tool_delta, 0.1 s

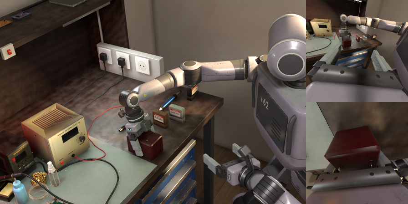R -101 977 1172, 22 96 -15, 56 0 83, 85. L 147 796 894, -44 15 89, 90 5 44, 94. Camera 1001, -4 55 83, 100 8 0

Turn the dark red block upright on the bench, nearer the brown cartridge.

R500500499500500500509 L500500500
